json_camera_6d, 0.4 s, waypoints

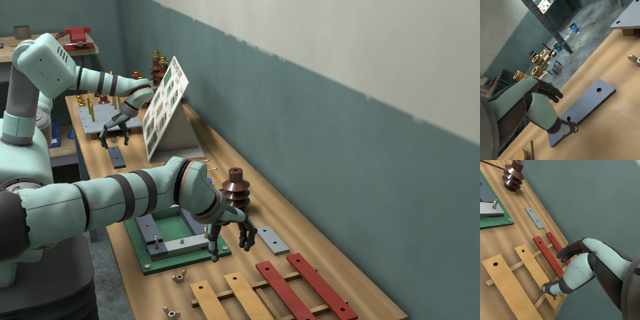R -19 169 969, 1 91 40, 80 -25 55, 54, tips 12 6 105, 18 72 105, 4 72 106. L -420 -55 1742, 1 92 40, 94 -15 30, 53, tips 13 -6 105, 18 -72 105, 4 -72 105. Base. Camera 1493, -2 -92 -40
{"right": {"position": [-0.019, 0.169, 0.969], "rotation": [-0.603, -0.315, 0.733, 0.798, -0.255, 0.547], "gripper": 0.054, "thumb": [0.012, 0.006, 0.105], "index": [0.018, 0.072, 0.105], "middle": [0.004, 0.072, 0.106]}, "left": {"position": [-0.420, -0.055, 1.742], "rotation": [-0.334, -0.375, 0.865, 0.942, -0.145, 0.301], "gripper": 0.053, "thumb": [0.013, -0.006, 0.105], "index": [0.018, -0.072, 0.105], "middle": [0.004, -0.072, 0.105]}, "base": [0.000, 0.000, 0.000]}

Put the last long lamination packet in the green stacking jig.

{"right": {"position": [-0.019, 0.169, 0.969], "rotation": [-0.603, -0.315, 0.733, 0.798, -0.254, 0.547], "gripper": 0.054, "thumb": [0.013, 0.005, 0.105], "index": [0.018, 0.072, 0.105], "middle": [0.004, 0.073, 0.106]}, "left": {"position": [-0.423, -0.019, 1.755], "rotation": [-0.334, -0.372, 0.866, 0.943, -0.126, 0.309], "gripper": 0.048, "thumb": [0.013, -0.010, 0.105], "index": [0.018, -0.069, 0.105], "middle": [0.004, -0.071, 0.105]}, "base": [0.000, 0.000, 0.000]}
